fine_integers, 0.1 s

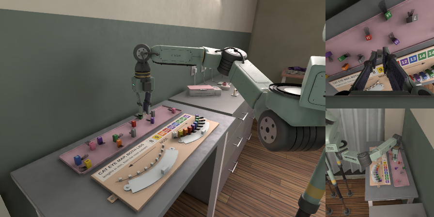R 749 -13 85, 1 0 -100, -36 -93 0, 15. Base. Camera 243 509 391, 56 -74 -38, -79 -61 1
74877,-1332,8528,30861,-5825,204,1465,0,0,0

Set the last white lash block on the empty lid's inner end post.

72232,-122,8527,31410,799,56,866,-7,-2,0
